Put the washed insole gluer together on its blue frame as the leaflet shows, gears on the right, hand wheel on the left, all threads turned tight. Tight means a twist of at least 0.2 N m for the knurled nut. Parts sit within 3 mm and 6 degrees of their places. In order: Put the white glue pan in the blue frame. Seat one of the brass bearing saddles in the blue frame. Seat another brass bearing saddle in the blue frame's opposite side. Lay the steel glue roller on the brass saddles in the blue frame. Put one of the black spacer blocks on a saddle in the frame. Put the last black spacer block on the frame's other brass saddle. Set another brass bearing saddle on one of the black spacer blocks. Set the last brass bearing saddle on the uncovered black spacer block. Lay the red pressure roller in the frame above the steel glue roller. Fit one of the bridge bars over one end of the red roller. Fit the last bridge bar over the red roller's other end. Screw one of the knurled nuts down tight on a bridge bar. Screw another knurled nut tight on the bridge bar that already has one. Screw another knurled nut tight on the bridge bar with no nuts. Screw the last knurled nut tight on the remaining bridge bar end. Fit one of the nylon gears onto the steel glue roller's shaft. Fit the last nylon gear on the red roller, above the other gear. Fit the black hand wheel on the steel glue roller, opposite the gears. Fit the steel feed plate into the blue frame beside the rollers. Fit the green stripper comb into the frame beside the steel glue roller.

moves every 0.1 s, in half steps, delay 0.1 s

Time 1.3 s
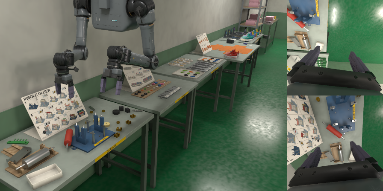C522 R390644603500600500586500449094e393601692 L460627573490594466585491448094e512606663

hold
B501501506
B502504518
B502508533
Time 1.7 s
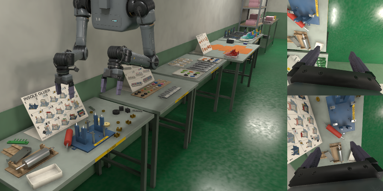C522 R392644600500600500587500451094e393601690 L463627573490594466586491450094e514606664

B503512546
B504515557
B505516565
B505517569
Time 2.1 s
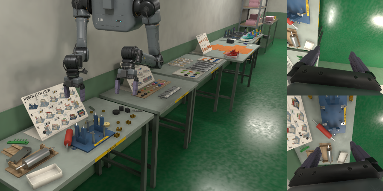C522 R415644587500600500594500467094e400601676 L489627572496594465593491465094e524606670

B505518570
B505517569
B505516564
B504514555
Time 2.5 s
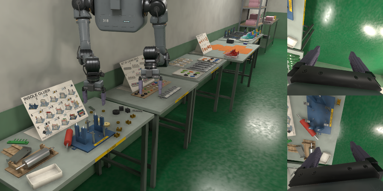C522 R441644577500600500599500485094e409601663 L517627576503594465598491483094e532606678

B503511544
B502507531
B501503516
B501501507
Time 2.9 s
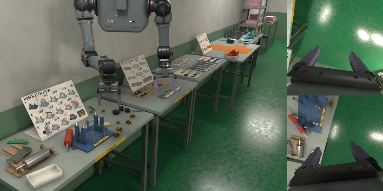C522 R460644573500600500600500497094e419601653 L535627582507594465599491495094e538606686

B503502513
B506505527
B508507541
B510509553
